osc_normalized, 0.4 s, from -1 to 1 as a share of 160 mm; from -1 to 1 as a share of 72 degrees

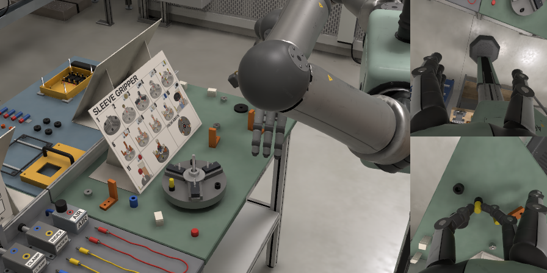R 429 -579 38, -1 0 -100, -50 87 0, 9, tips 0 -16 144, 23 92 138, 0 11 146, -23 91 138. L 311 129 439, 0 0 -100, 0 -100 0, 126, tips 0 76 145, 23 -74 147, 0 -74 147, -23 -74 147. Base. Camera 212 1094 1119, 20 -78 -59, -97 -24 -1

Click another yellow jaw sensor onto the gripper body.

[0.002, 0.000, 0.075, 0.000, 0.000, 0.000, 1.00, 0.000, 0.000, 0.000, 0.000, -0.013, 0.009, 0.000, 0.000, 0.000, 0.000, -0.052, 0.032, 0.000, 0.000, 0.000, 0.000, 0.000, 0.000, -1.00, 0.000, 0.000, 0.000, 0.000, 0.000, 0.000, 0.000, 0.000, 0.000, 0.000, 0.000, 0.000, 0.000, 0.000, 0.000]
